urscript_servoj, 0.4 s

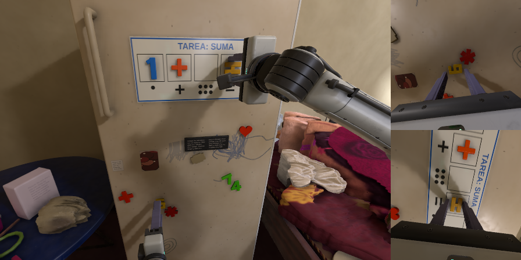R joints 92 33 -63 101 21 -66 -31, 684 -122 1176, 99 12 0, 0 1 100, 43. L joints 62 19 -113 84 -30 -86 33, 633 117 700, 99 12 0, 0 -1 -100, 53. Torso joints 193. Base. Head -2 22. Camera 162 -2 1200, 93 -2 -37, -3 -100 0
servoj([1.6098, 0.5754, -1.0964, 1.7550, 0.3691, -1.1594, -0.5355]) # right
rq_move(170) # right
servoj([1.0846, 0.3369, -1.9806, 1.4676, -0.5168, -1.5013, 0.5787]) # left
rq_move(149) # left
set_torso([0.193])
set_base([0.000, 0.000, 0.0000])
set_head([-0.0264, 0.3828])

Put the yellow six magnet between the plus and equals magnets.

servoj([1.6098, 0.5757, -1.0971, 1.7560, 0.3735, -1.1631, -0.5372]) # right
rq_move(171) # right
servoj([1.0874, 0.3296, -1.9779, 1.4443, -0.5133, -1.4846, 0.5750]) # left
